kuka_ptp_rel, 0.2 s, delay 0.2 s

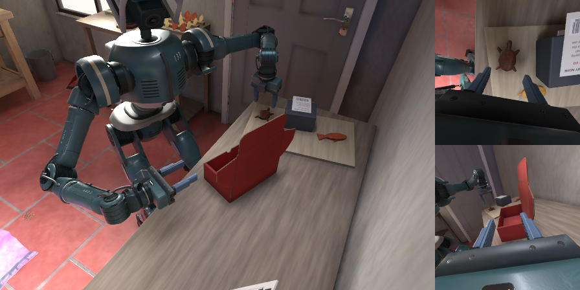R joints 32 44 -21 93 -46 72 -70, 472 -158 156, 2 100 -2, 100 -2 -1, 55. L joints 83 83 -73 132 -87 106 -26, 306 352 98, -4 14 -99, 96 27 0, 69. Torso joints 285. Base. Camera 947 -454 742, -57 49 -66, 64 77 2

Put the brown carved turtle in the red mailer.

R: PTP_REL {A1 0.15, A2 -0.04, A3 -0.04, A4 -0.12, A5 -0.02, A6 0.05, A7 0.03}
L: PTP_REL {A1 -3.21, A2 0.48, A3 -2.27, A4 -0.69, A5 -3.53, A6 -4.06, A7 0.53}
